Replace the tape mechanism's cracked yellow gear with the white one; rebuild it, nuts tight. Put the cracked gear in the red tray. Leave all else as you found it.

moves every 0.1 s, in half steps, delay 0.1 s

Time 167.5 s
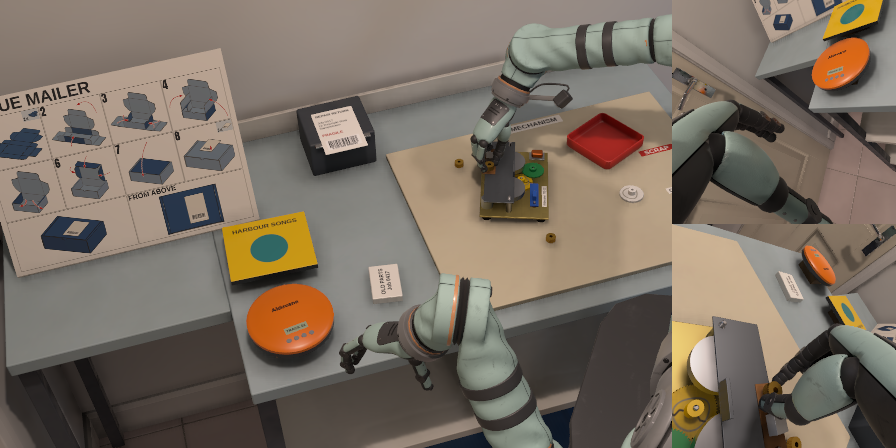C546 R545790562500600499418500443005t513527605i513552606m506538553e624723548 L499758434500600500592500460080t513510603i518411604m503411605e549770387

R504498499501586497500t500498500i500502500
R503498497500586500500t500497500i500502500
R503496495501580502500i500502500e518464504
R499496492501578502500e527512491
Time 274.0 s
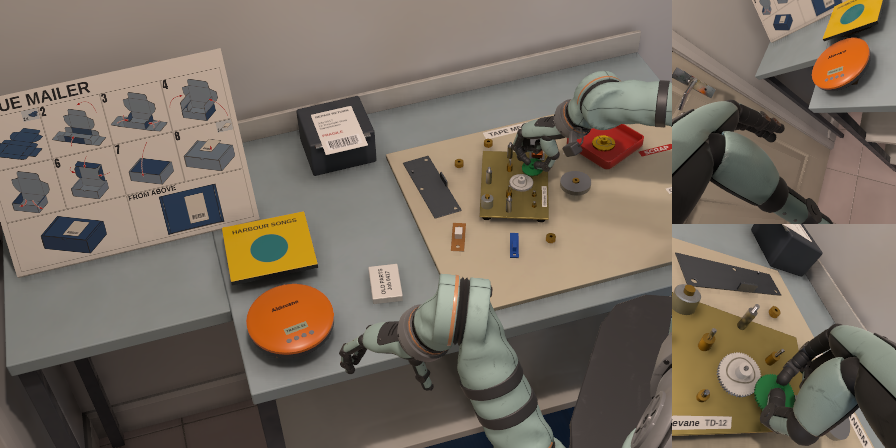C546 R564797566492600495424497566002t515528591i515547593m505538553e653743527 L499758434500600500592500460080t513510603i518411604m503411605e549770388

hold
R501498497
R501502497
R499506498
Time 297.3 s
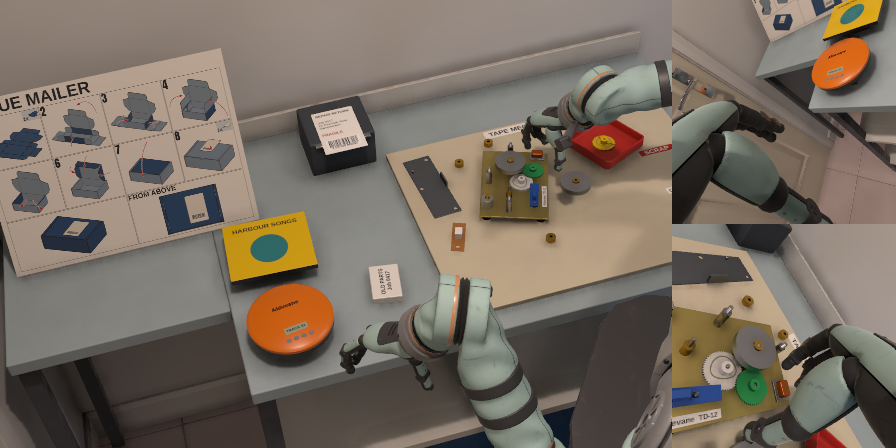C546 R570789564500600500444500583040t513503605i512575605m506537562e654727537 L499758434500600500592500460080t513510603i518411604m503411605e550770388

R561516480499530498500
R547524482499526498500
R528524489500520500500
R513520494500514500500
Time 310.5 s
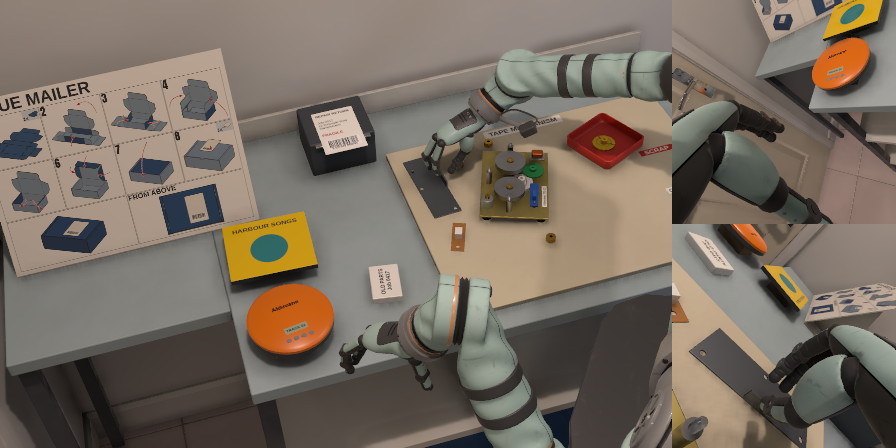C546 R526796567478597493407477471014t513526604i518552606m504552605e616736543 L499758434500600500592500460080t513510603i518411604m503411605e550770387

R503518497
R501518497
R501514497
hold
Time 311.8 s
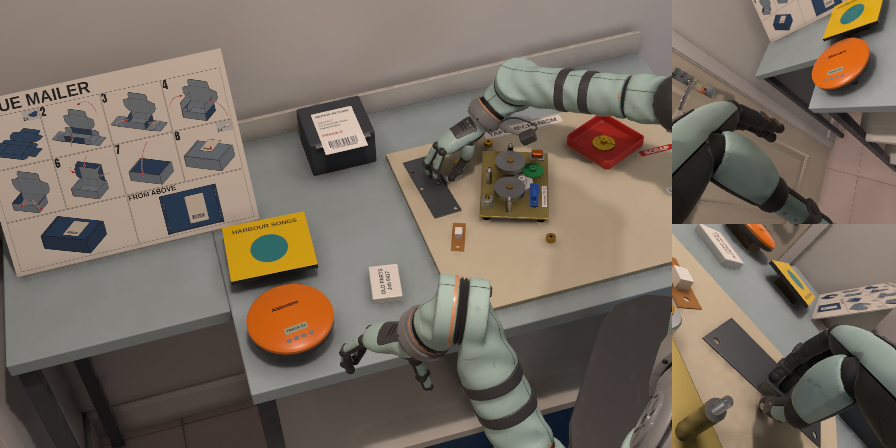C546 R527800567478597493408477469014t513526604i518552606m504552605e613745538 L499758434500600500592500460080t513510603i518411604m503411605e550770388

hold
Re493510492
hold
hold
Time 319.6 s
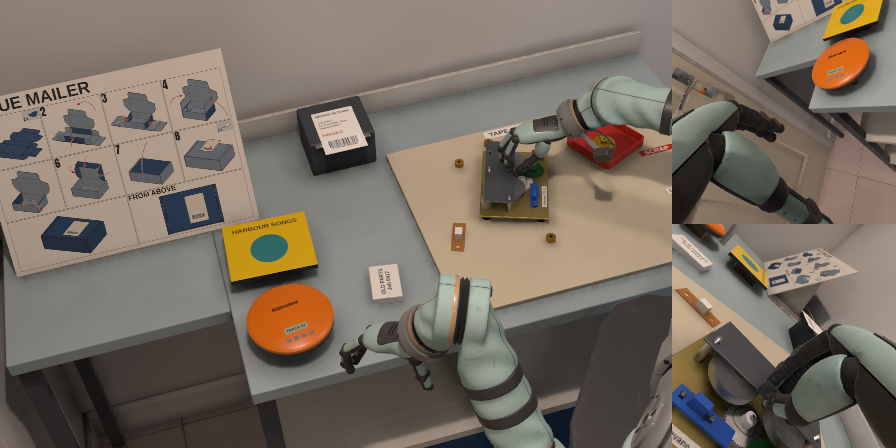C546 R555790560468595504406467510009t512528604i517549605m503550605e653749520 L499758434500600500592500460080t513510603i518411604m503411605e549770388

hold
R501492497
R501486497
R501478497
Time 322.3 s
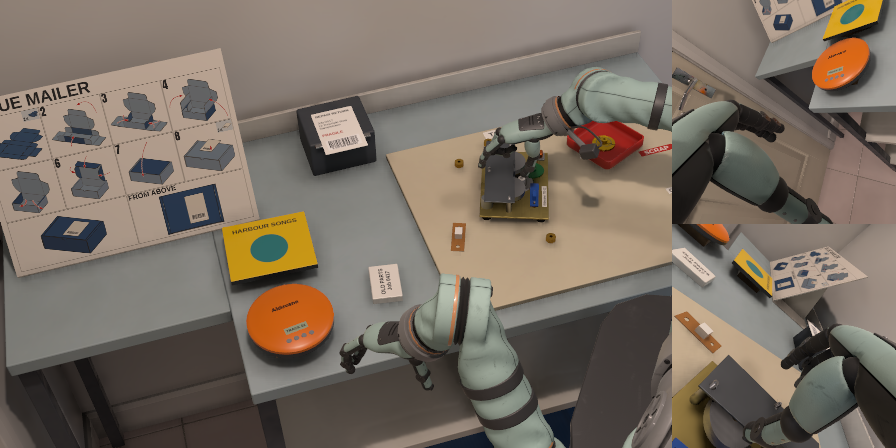C546 R548785553475597504404475511038t513505604i513574606m505536562e649749524 L499758434500600500592500460080t513510603i518411604m503411605e549770387

R434504436497502480500t500513500i500488500e426524512
R437512437496502480500t500510500i500488500e422524505
R449526449496502482500t501500500i500496500e432524498
R465538463497500484500t501512497i502485496m500500498
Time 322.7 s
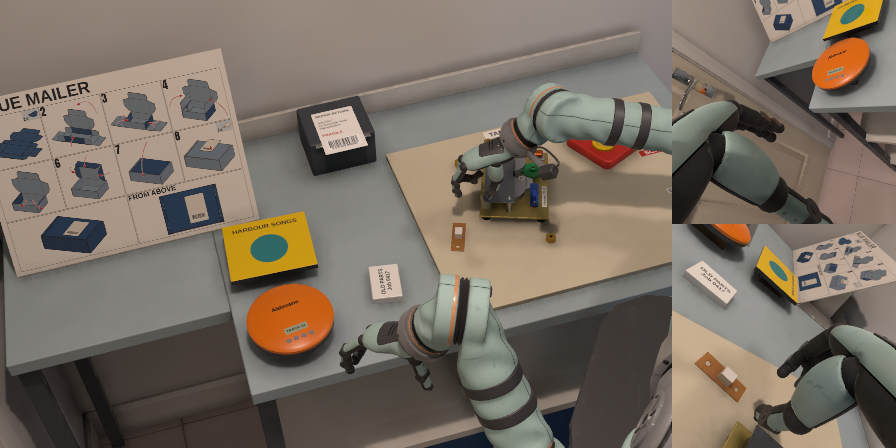C546 R535787539490599502401490513017t513519604i513562605m505536562e634754526 L499758434500600500592500460080t513510603i518411604m503411605e549770388

R480536477498500488500t500501500i500496500m500501500
R492526490t500502500m500500501
R499512496499500498500t500506499i500495499m500500501
Rt502522493i503479492m500500498
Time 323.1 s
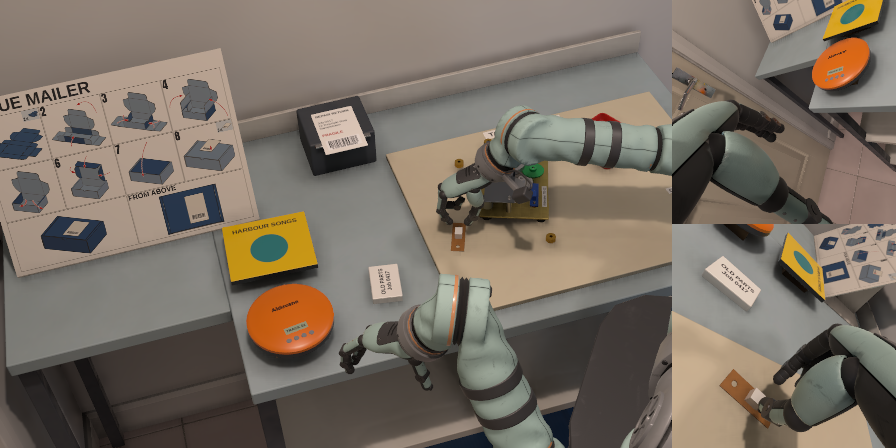C546 R529795534499600501401499513010t513523604i513555605m505537562e626758525 L499758434500600500592500460080t513510603i518411604m503411605e550770388

R501498497t500501500i500498500m500501500
Rt499493502i499508502m500500501
R501498497t499489503
R501508497
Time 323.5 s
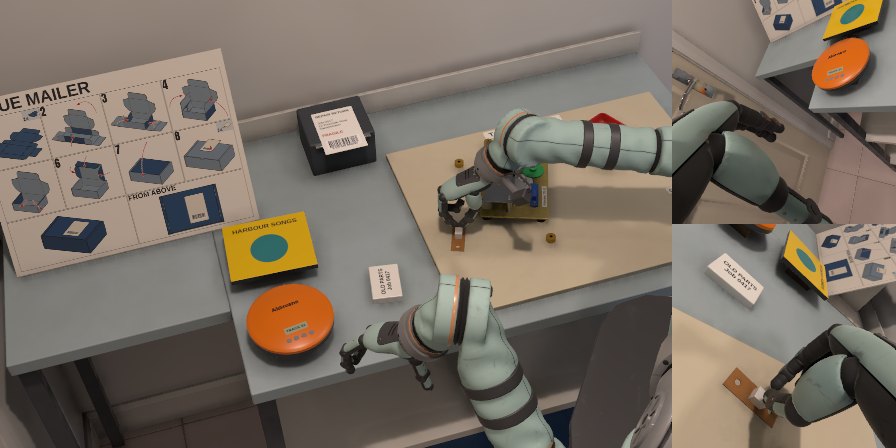C546 R529796534499600500401499513001t513529603i514549604m505537562e625758524 L499758434500600500592500460080t513510603i518411604m503411605e550770388

R503518497499502498500
R503518497
R501514497
hold
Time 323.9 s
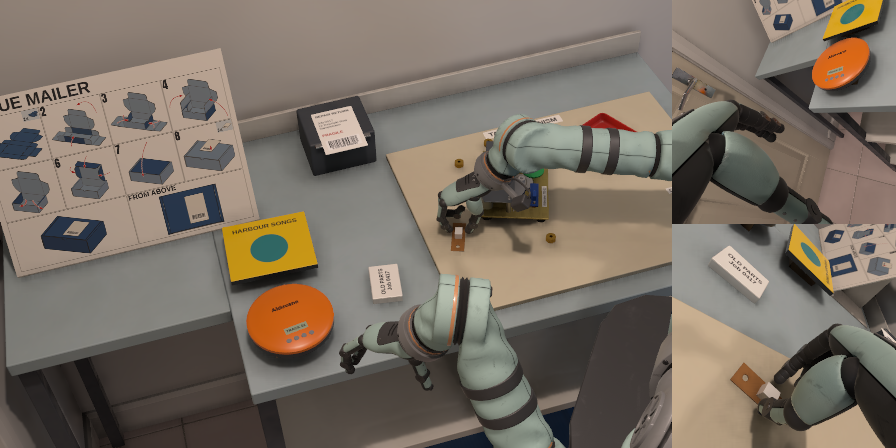C546 R530799534500600500401500514010t513523604i513555605m505537563e625759523 L499758434500600500592500460080t513510603i518411604m503411605e550770388

hold
hold
Rt500505500i500497500
R500496500
Rt500505500
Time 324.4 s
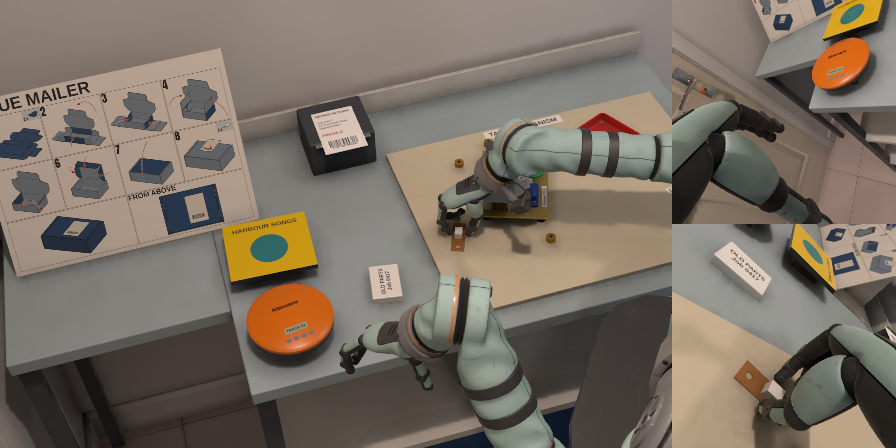C546 R530801534500600500401500514009t513524604i513554605m505537563e625759523 L499758434500600500592500460080t513510603i518411604m503411605e550770388

Rt500505500i500497500
Rt500504500i500497501
Rt500505500
Rt500503499i500498499
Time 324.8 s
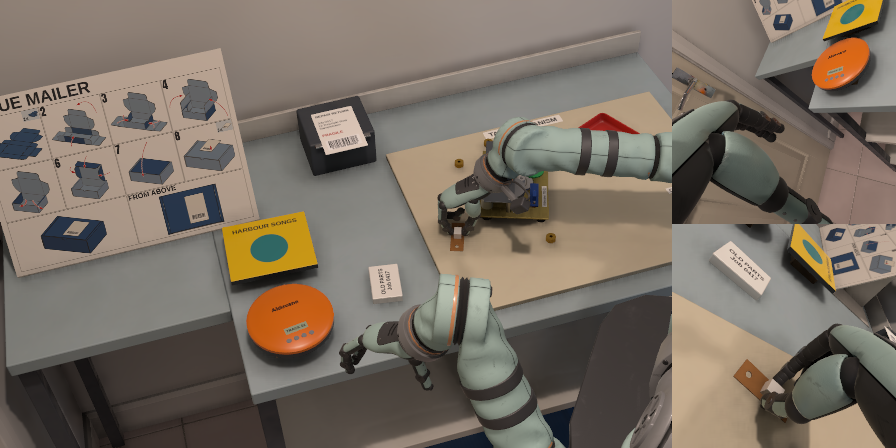C546 R529800535500600500401500514002t513529605i513552605m505537563e625759523 L499758434500600500592500460080t513510603i518411604m503411605e550770388

Rt501506497i501494497m500500498
Rt501510496i502490496m500500497
hold
Rt501510497m500500497
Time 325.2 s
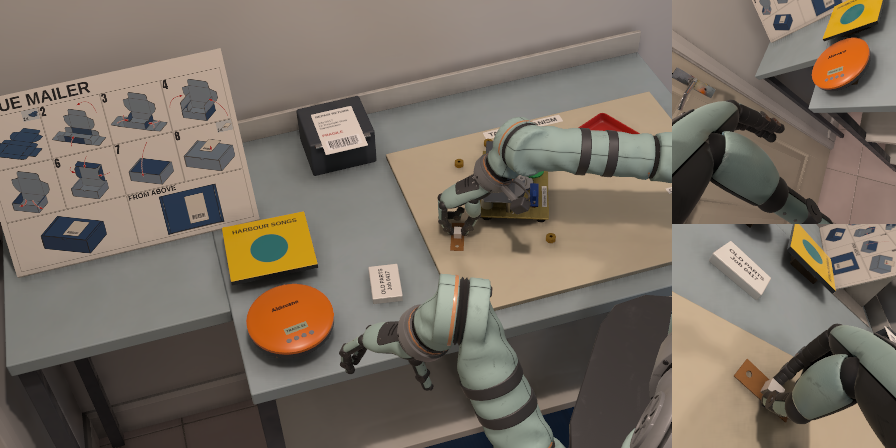C546 R530801535500600500401500514000t513531604i513551605m505537561e625759523 L499758434500600500592500460080t513510603i518411604m503411605e550770388

Rm500500497
R501492497
R501486497
R502476499m500500497
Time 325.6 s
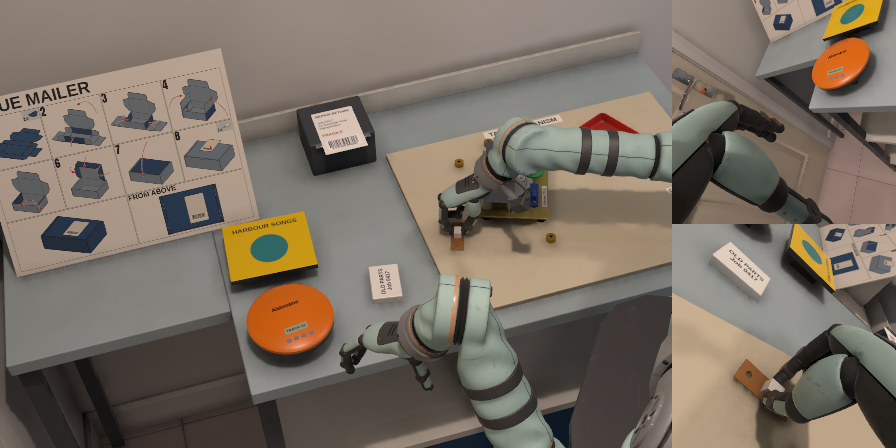C546 R530800535500600500401500514000t513531604i514551605m505537558e625759523 L499758434500600500592500460080t513510603i518411604m503411605e550770388

R502466499
R505452509
R512436523m500500498
R525438542
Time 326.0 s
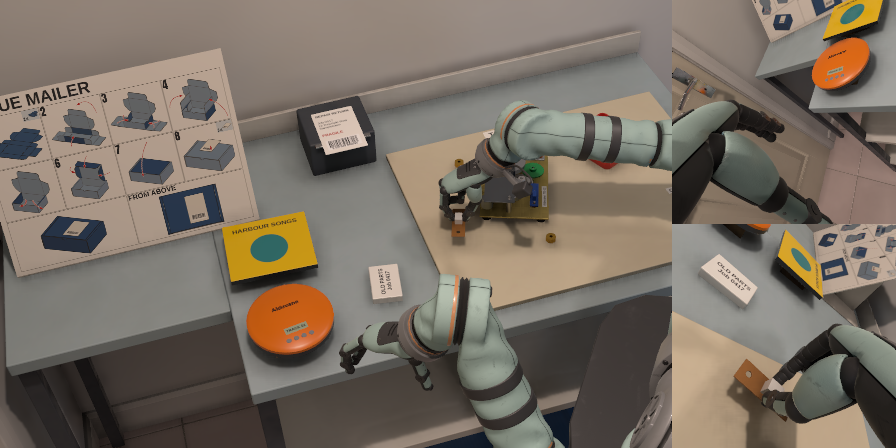C546 R530792536500600500401500514000t513531604i514551605m505537555e625756526 L499758434500600500592500460080t513510603i518411604m503411605e550770388

R537452566e527464529
R543468585m500501499e530466521
R547486590e529470518
R543498585
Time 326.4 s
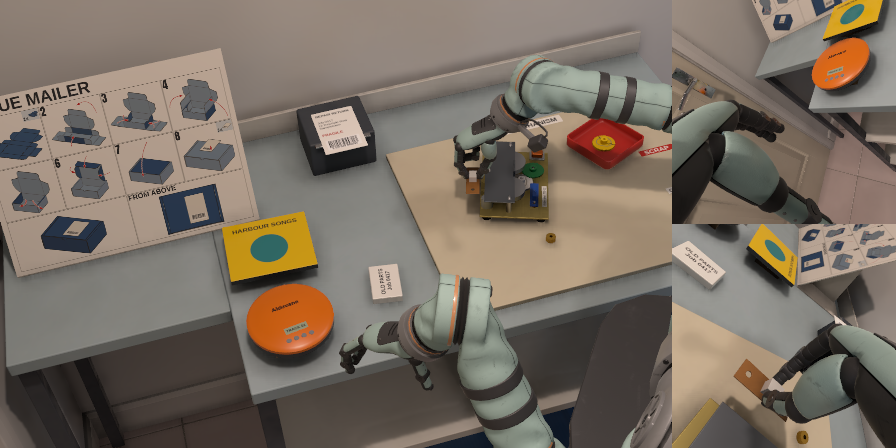C546 R538783552500600500401500514001t513531604i514551605m505537553e631748533 L499758434500600500592500460080t513510603i518411604m503411605e550770388

R537506574
R529512554
R516518528
R508514510
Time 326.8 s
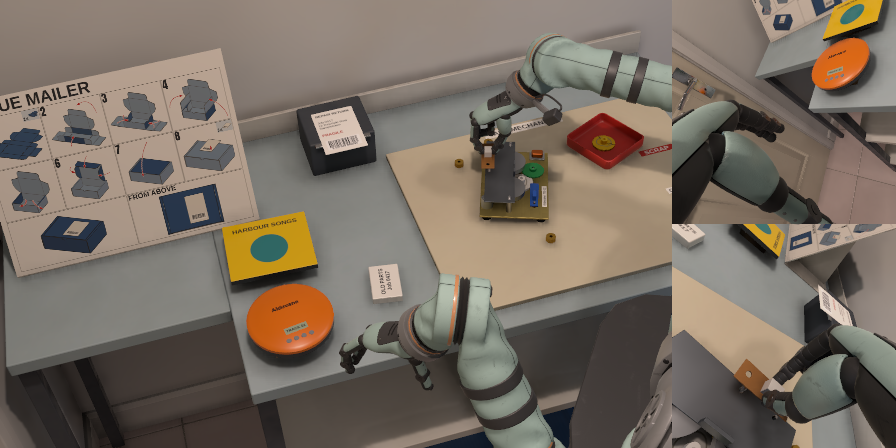C546 R546786567500600499401500514001t513531604i514551605m505538553e634744535 L499758434500600500592500460080t513510603i518411604m503411605e549770388

R503504501
R501498497
hold
hold
R502500499503504501500
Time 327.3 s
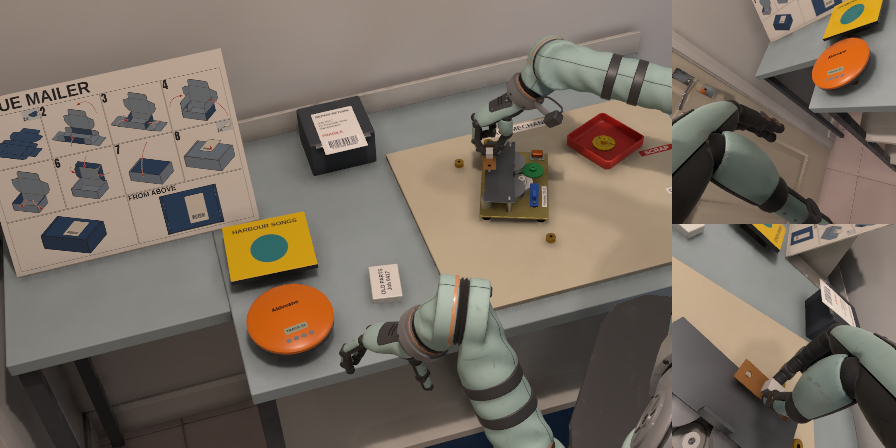C546 R546787568500600500401500514001t513531604i514551605m505538553e634745534 L499758434500600500592500460080t513510603i518411604m503411605e550770388

R504502499503506501500
hold
R501496497
hold
hold
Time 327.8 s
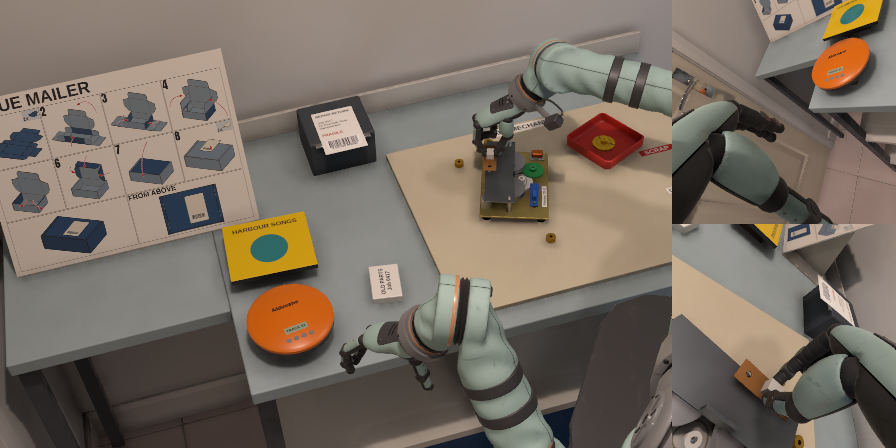C546 R546788568500600501401500517001t513531604i514551605m505538553e635746534 L499758434500600500592500460080t513510603i518411604m503411605e550770388

hold
R501498497498500501500
R499500498
R499500498
R501500497
hold
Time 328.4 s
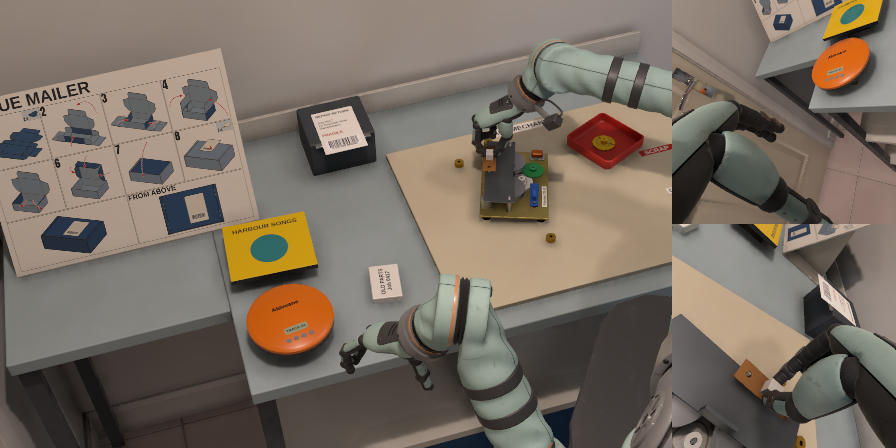C546 R546789568500600500401500517001t513531604i514551605m505538553e635746534 L499758434500600500592500460080t513510603i518411604m503411605e549770388

hold
hold
R501500497
R501504497
R501504497
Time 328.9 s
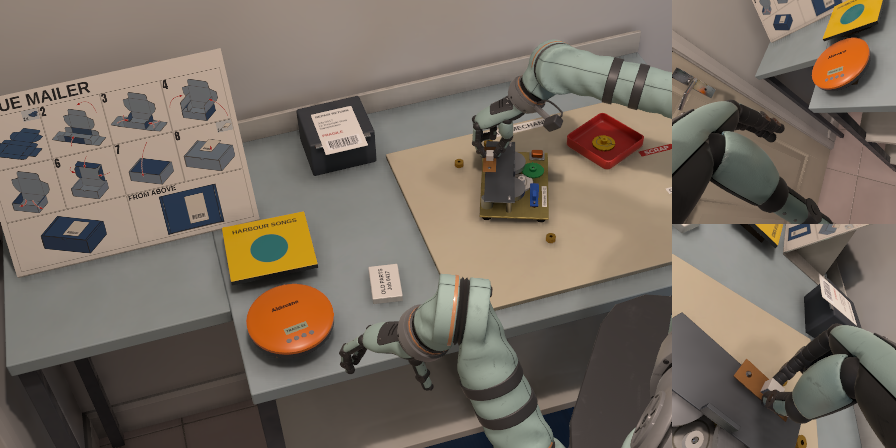C546 R546789568500600500401500517001t513531604i514551605m505538553e635746533 L499758434500600500592500460080t513510603i518411604m503411605e550770388

hold
hold
hold
R499496498t501504499i501495499
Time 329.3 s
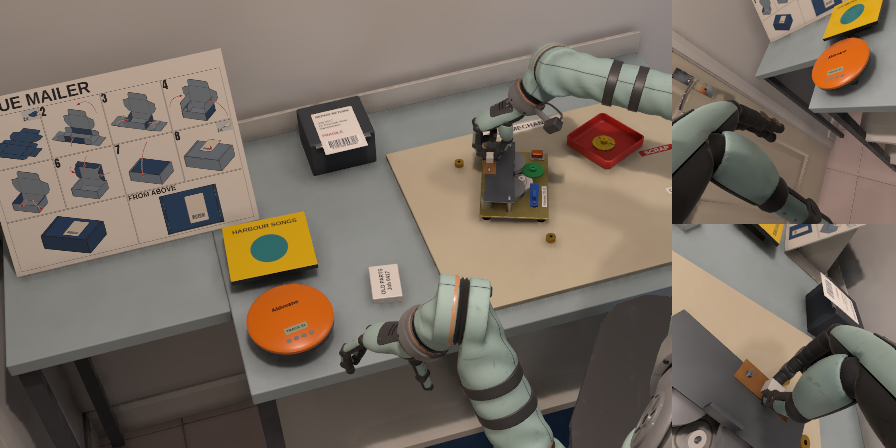C546 R546790568499600500401500517001t513531604i514551605m505538553e635747533 L499758434500600500592500460080t513510603i518411604m503411605e549770388

Rt500499500i500499500
R501496497i500501500
Rt500499500i500502500
Rt500498500i500502500
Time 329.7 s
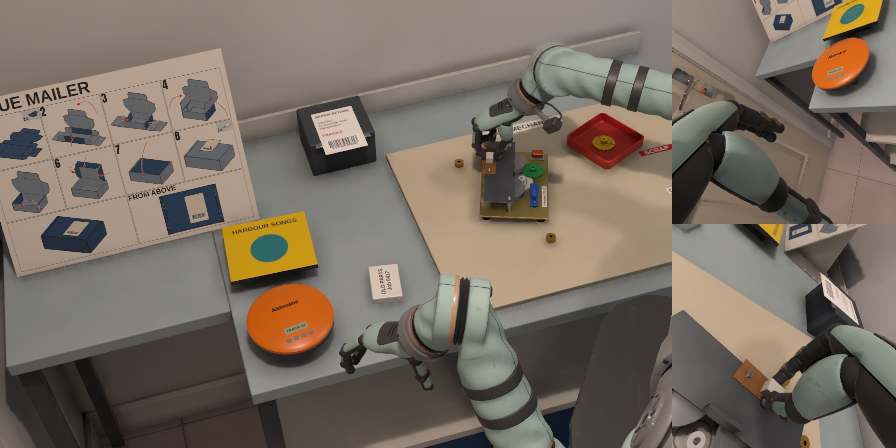C546 R546790568500600500401500517003t513529604i514551605m505538553e634746533 L499758434500600500592500460080t513510603i518411604m503411605e549770388

Rt500497500i500503500
Rt500496500i500504500
Rt500495500i499502500m500499504
Ri499501500m500499506
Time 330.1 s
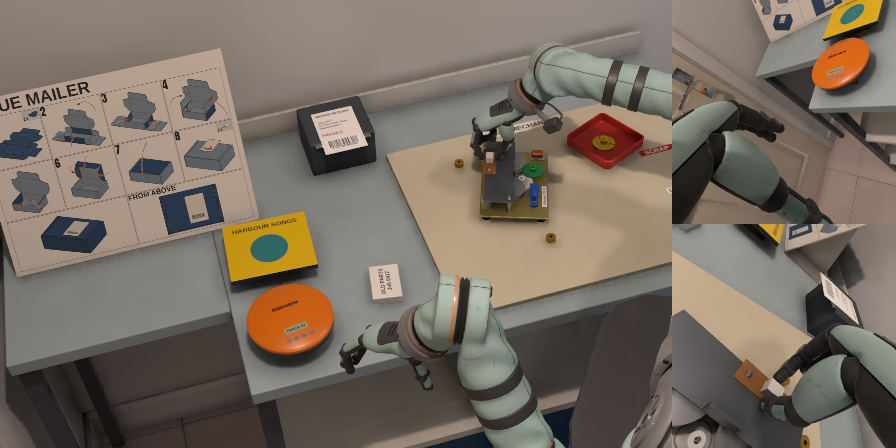C546 R546790568500600500401500517008t513526604i514555605m505538553e634746533 L499758434500600500592500460080t513510603i518411604m503411605e549770388

Rt500497500m500499506
R501492497m500500504
R501488497i500501500m500500504
R500482500m500500502
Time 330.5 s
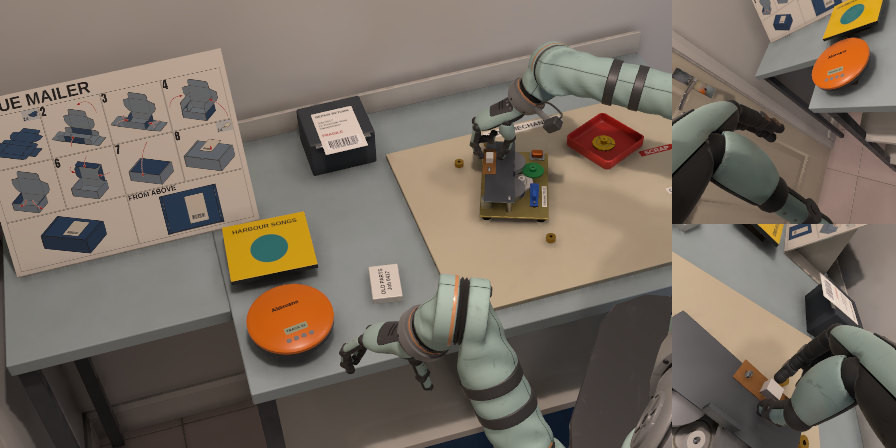C546 R546790568500600500401500517011t513523604i513556605m505537560e635746533 L499758434500600500592500460080t513510603i518411604m503411605e550770388

R500476506m500500502
R502476518
R504480537500498500500
R504490558
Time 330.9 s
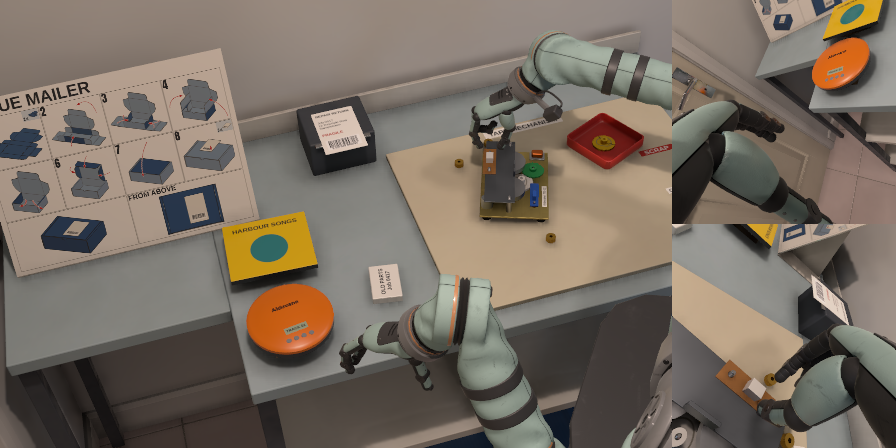C546 R546786572500600500401500517012t513522604i513557605m505536562e634744535 L499758434500600500592500460080t513510603i518411604m503411605e549770388

R506500574500498500500e460494513
R505516572
R503538552502498499500
R503544528502498499500
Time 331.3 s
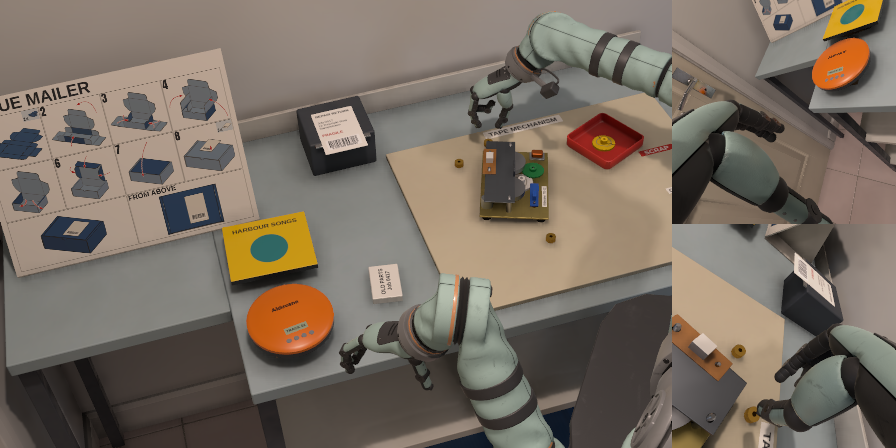C546 R547788587499600499401500515012t513522604i513557605m505536562e627742538 L499758434500600500592500460080t513510603i518411604m503411605e549770387

R504536511
R501522502
R501508497
hold
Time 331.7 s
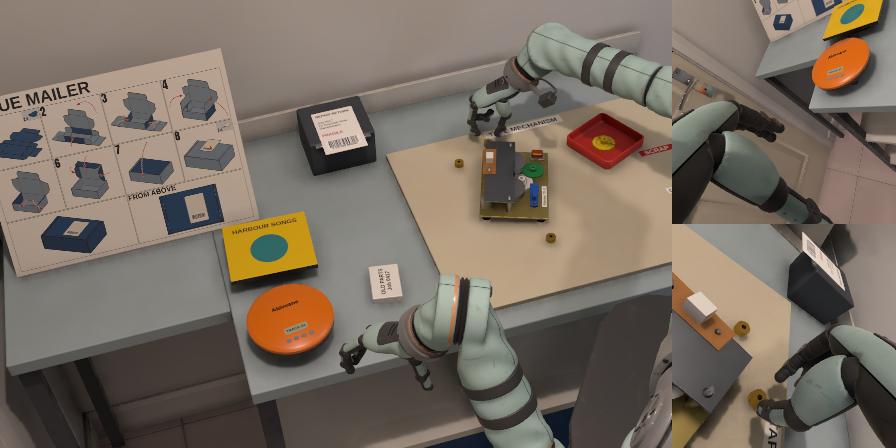C546 R547796590500600499401500514012t513522604i513557605m505536562e621744537 L499758434500600500592500460080t513510603i518411604m503411605e550770387

hold
hold
R503506497
R503516497502498499500
R503518497
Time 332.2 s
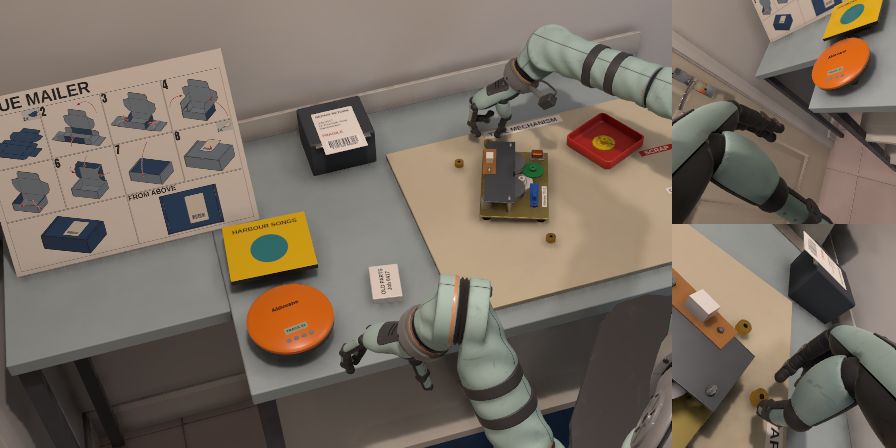C546 R548797590500600500401500514012t513522604i513557605m505536562e621745537 L499758434500600500592500460080t513510603i518411604m503411605e550770387

R501514497
hold
R501498497
hold
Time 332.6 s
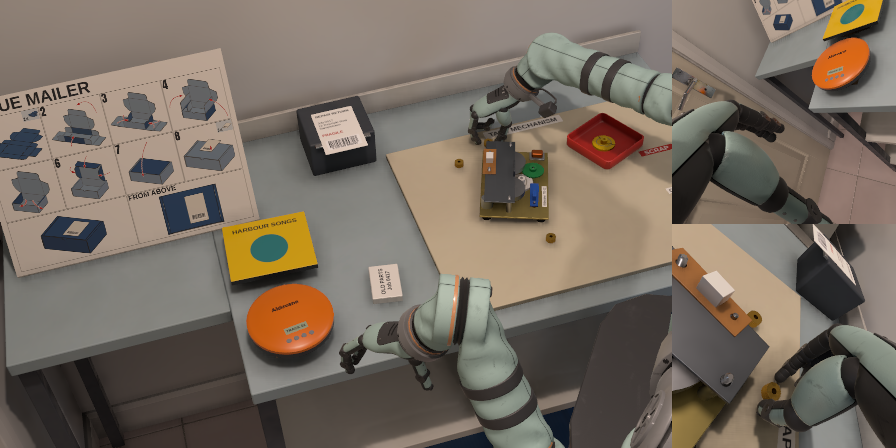C546 R548801590500600500401500513012t513522604i513557605m505536562e620746536 L499758434500600500592500460080t513510603i518411604m503411605e550770387

hold
Rt500502500i500497500
Rt500505500i500495500
Ri500495500
R501494497t500504500i500495500
Rt500504500i501494500
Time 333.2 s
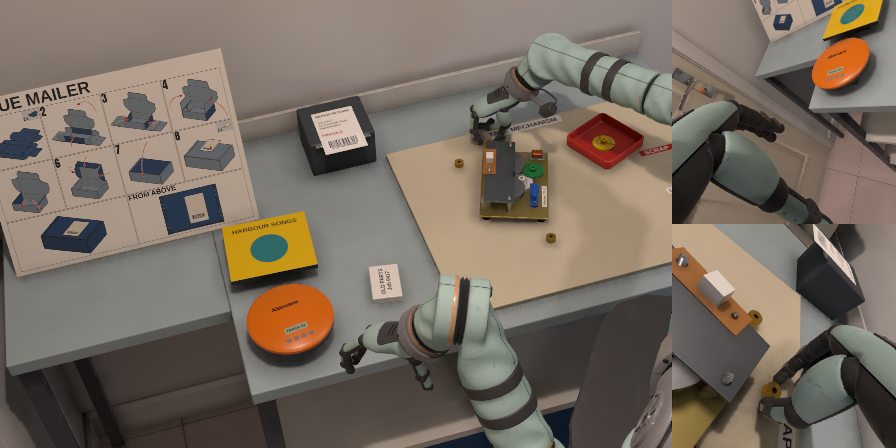C546 R548801590500600500401500513006t513526604i513553606m505536562e620746536 L499758434500600500592500460080t513510603i518411604m503411605e550770387

Rt500500499i500498500
Rt501504499i501495498
Rt501509497i501492496m500500498
Rt501511497i502490496m500500497
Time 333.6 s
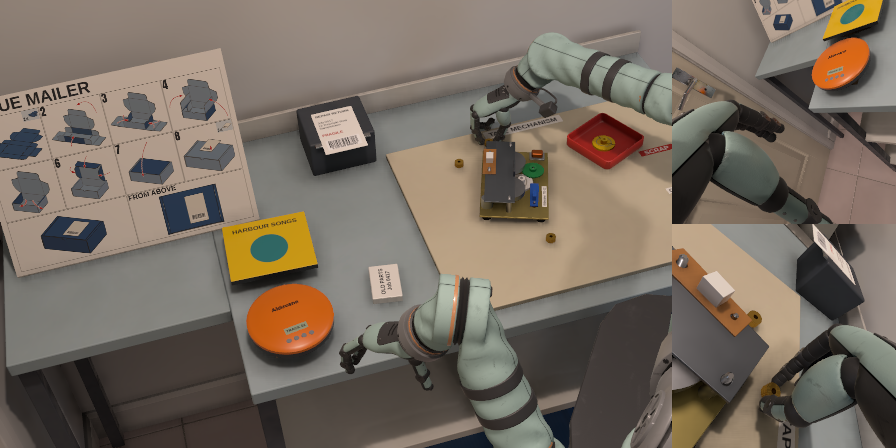C546 R548800590500600500401500513005t513526604i513551606m505536562e620746536 L499758434500600500592500460080t513510603i518411604m503411605e550770387

hold
Rt501511497m500500497
R501490497m500500497
R501484497501498502500
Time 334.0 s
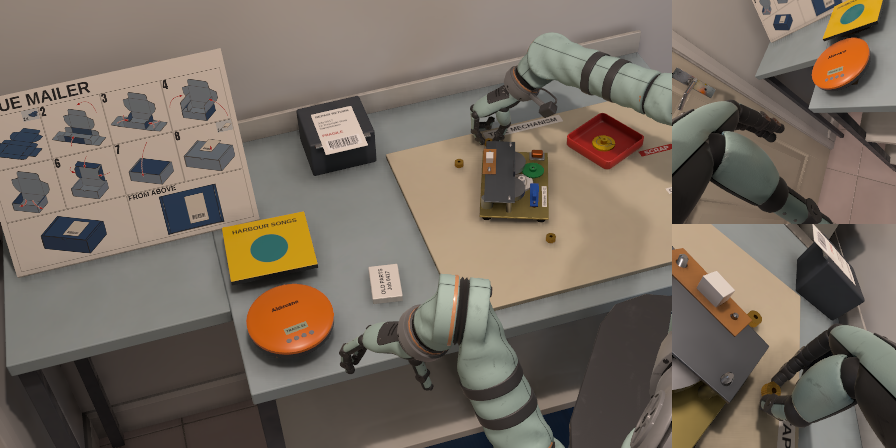C546 R548800590500600500401500513003t513527604i514550605m505537559e620746536 L499758434500600500592500460080t513510603i518411604m503411605e550770387

R501478497501494502500
R501474496500490500500i501491497m500500497
R500466494500484500500
R501458489500476500500
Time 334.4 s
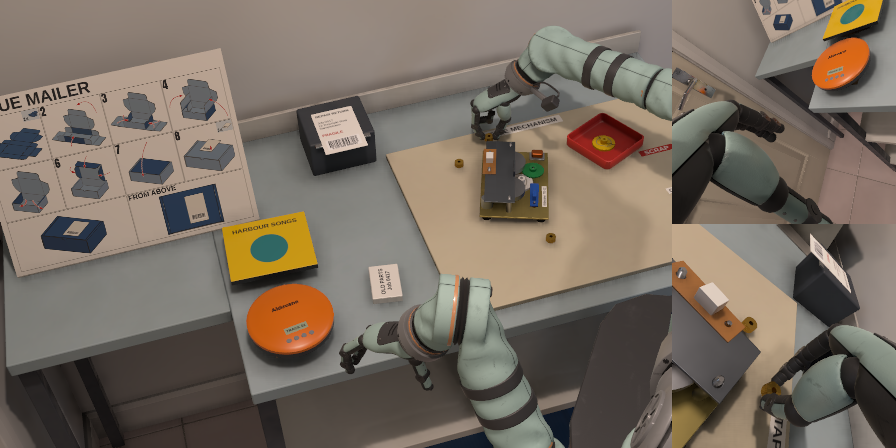C546 R548797590499600501400499509003t513528604i514550605m506537556e621745537 L499758434500600500592500460080t513510603i518411604m503411605e550770387

R500450481500470500500m500501498
R499446471500468500500
R497454459499466498500
R495466447499466498500
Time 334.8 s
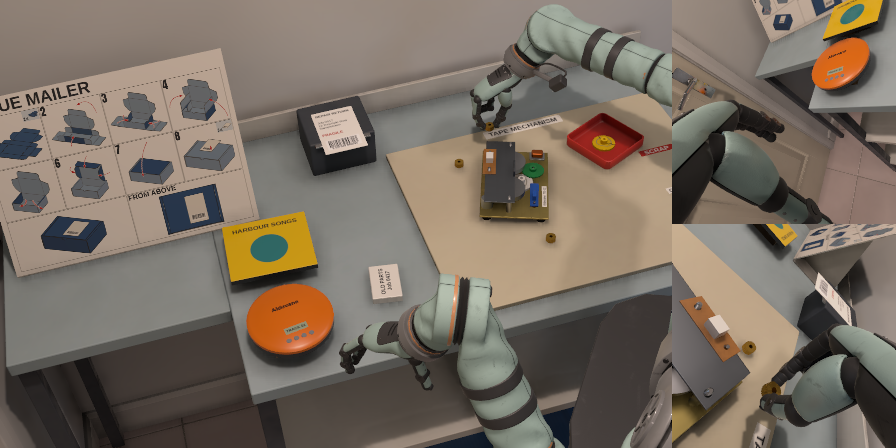C546 R548787586499600501401499488004t513528604i514550605m506538553e622741540 L499758434500600500592500460080t513510603i518411604m503411605e550770387

R495480441498466501500
R496490438498464501500
R496498438500464500500
R497502440500466500500
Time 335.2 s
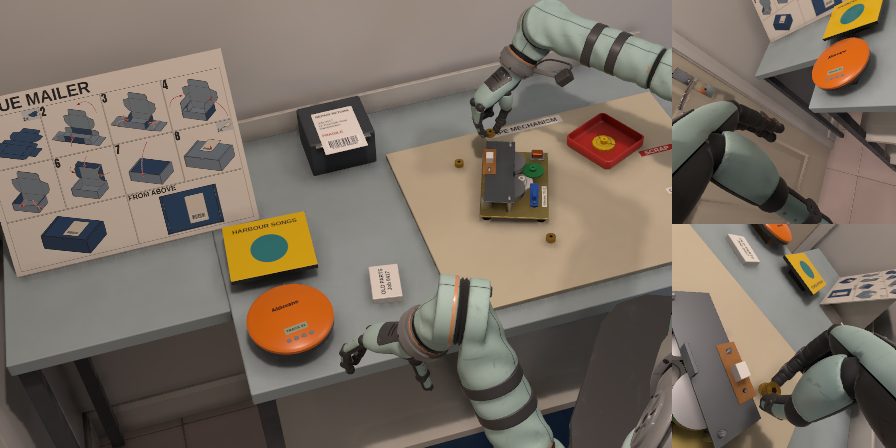C546 R546783574500600501407500463004t513528604i514550605m506538553e624740540 L499758434500600500592500460080t513510603i518411604m503411605e550770387

R496506449498472501500
R497510459498476501500
R497514473500484500500
R500516487500490500500
